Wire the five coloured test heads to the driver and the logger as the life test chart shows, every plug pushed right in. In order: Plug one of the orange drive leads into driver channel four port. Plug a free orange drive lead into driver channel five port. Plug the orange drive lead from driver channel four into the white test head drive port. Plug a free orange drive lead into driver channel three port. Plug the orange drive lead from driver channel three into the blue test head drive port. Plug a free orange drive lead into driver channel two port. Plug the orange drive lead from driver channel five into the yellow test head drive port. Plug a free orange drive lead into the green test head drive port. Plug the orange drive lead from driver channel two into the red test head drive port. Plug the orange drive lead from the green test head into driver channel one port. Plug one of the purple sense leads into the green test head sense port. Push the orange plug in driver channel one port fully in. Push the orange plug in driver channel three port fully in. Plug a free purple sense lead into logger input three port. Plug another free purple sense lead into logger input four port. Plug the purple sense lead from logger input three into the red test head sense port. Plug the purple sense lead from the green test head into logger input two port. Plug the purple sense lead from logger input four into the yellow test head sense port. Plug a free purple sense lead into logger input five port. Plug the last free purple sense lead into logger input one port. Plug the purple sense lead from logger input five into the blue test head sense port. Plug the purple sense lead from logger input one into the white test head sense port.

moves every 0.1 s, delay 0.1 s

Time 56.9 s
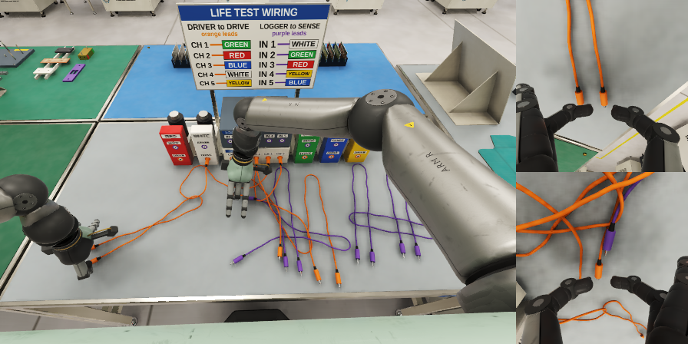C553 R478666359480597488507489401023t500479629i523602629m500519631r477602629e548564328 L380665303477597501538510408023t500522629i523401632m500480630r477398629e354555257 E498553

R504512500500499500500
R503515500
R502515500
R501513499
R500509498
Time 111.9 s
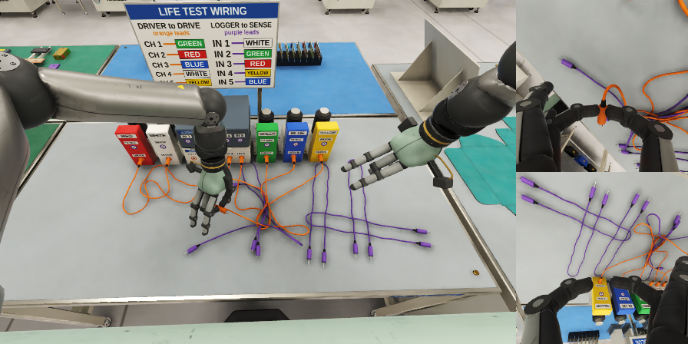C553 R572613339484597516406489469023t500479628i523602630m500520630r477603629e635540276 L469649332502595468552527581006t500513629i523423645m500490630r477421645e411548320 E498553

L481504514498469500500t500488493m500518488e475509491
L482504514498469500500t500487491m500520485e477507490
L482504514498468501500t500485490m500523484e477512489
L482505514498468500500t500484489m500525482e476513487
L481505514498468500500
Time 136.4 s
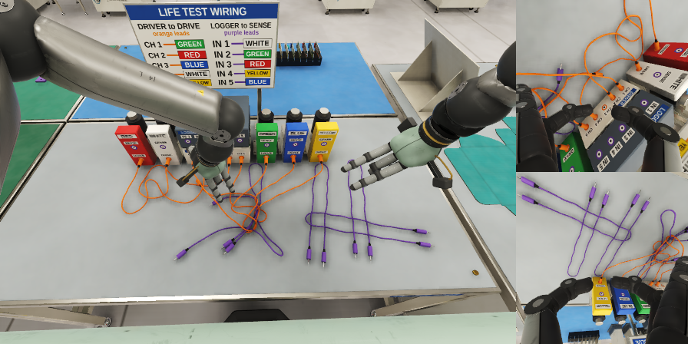C553 R572613340484597516406489469023t500479628i523602630m500520630r477603629e635540276 L457638359470587540435451558024t500522629i523399631m500480630r477397629e423529320 E498553

L500526515514512482500e438539489
L498529513512509486500e444547487
L497531509507504493500e469543490
L500528505503502497500e484536496
L501522500e491526497
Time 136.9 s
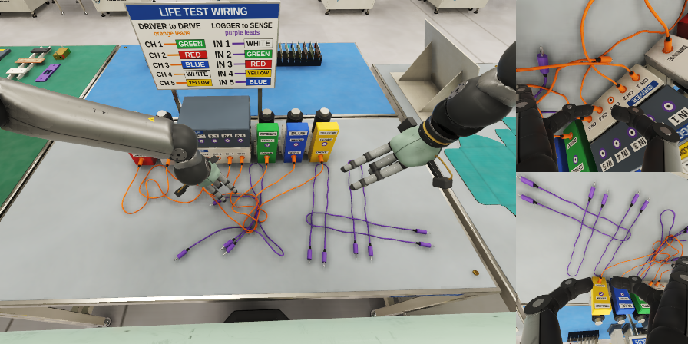C553 R572612340484597517406490469023t500479628i523602630m500520630r477603629e636540276 L458652367496581558433455559024t500522629i523399631m500480630r477397629e401547316 E498553

L499514498
L497509497
L493505494
L490502491i500498498e488503495
L482502485e478508487
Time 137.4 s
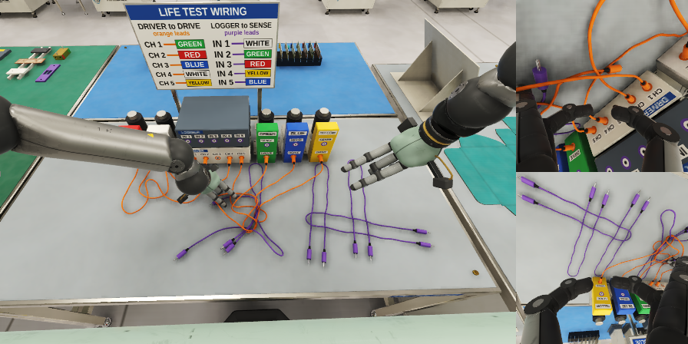C553 R572613339484597516406489469023t500479628i523602630m500520630r477603629e635540276 L457660367498581559433455559024t500522629i523399631m500480630r477397629e397555314 E498553

L475501480i500498498e470507482
L470501477i500497497e468503479
L470501476e467507474
L475501479500501501500e471508475
L482502485i500496496
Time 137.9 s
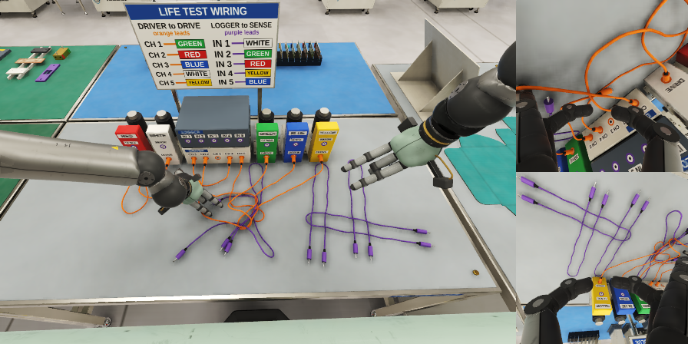C553 R572613340484597516406489469023t500479628i523602630m500520630r477603629e635540276 L444660357498581559433455559024t500522629i523400631m500480630r477397629e382557303 E498553

L489502490
L492501491i500495495
L495496494i500495494
L498489496
L501478498i500494493
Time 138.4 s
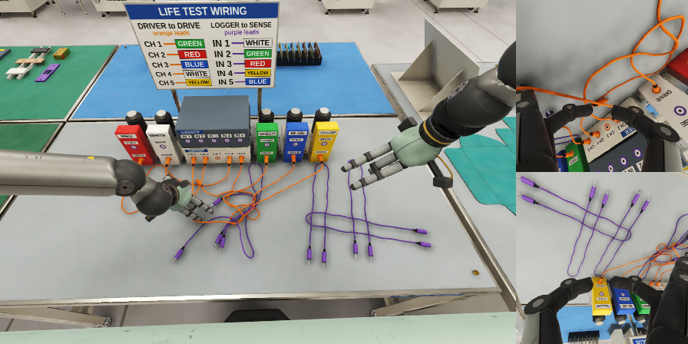C553 R572613340484597516406489469023t500479628i523602630m500520630r477603629e635540276 L438659353498581559433455559024t500522629i523401632m500480630r477397629e375557297 E498553

L503469499i500494493
L503469500i500494492
L502476500i500493491e504483503
L501483500i500492490e504486504
L500489499i500491488e501494501
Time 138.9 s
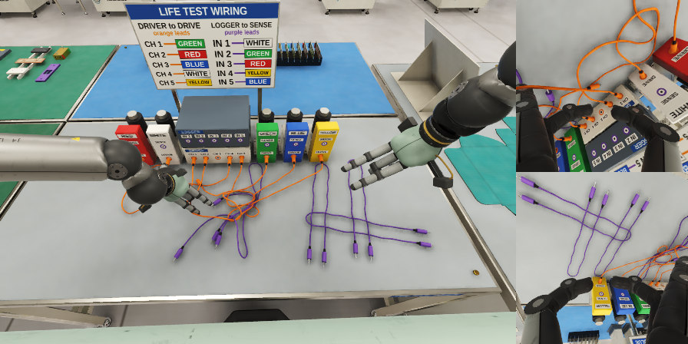C553 R572612340484597516406489469023t500479628i523602630m500520630r477603629e635540276 L440646353498580559434454559024t500522629i523400631m500480630r477397629e375550297 E498553

L500494499i500490487
Li500490487
L500499498i500491487
Li500491487
Li500492488
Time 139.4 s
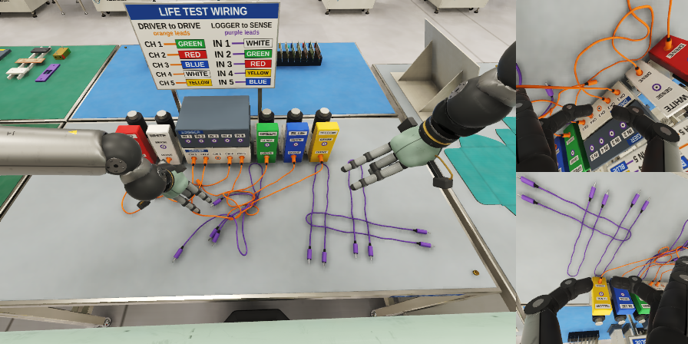C553 R572613340484597516406489469023t500479628i523602630m500520630r477603629e635540276 L440643354498580559434454559024t500522629i523394626m500480630r477397629e375549297 E498553

Li500493489
Li500493489
L500501498i500494490
L500506499i500494490
L503512502499500500500i500494490
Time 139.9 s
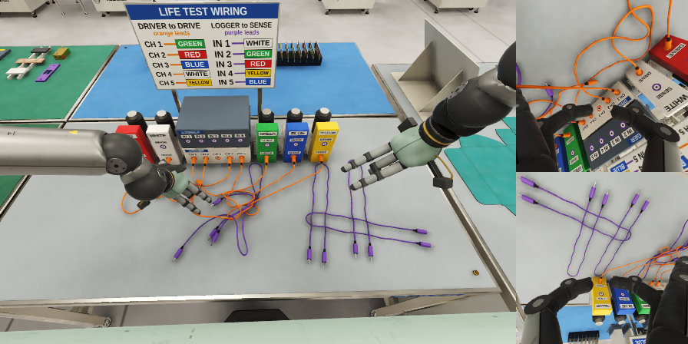C553 R572613339484597516406489469023t500479628i523602630m500520630r477603629e635540276 L440643354498580560434454559024t500522629i523392623m500480630r477397629e375549297 E498553

L508517507498499501500i500495491
L512511512496498503500i500496492
L516493516492496506500i500497494
L515476515491494508500i500503503
L508470508492494508500i500507507e537474522
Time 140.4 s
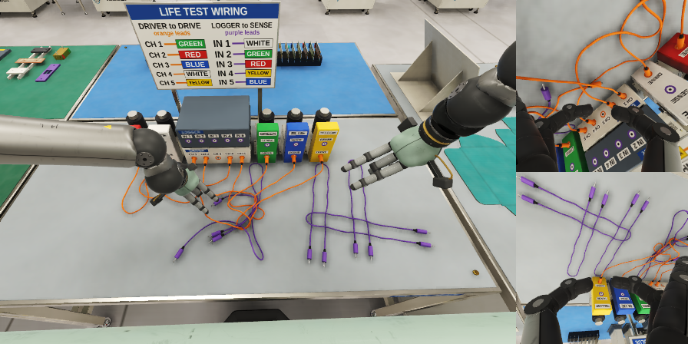C553 R572613340484597516406490469023t500479628i523602630m500520630r477603629e636540276 L445648359492584554434455560024t500522629i523389620m500480630r477397629e387550307 E498553

L502472502494495506500i500507507e527472513
L499478499i500503503e514478505
L498486499e506485501
L498491500
L499494500i500497497
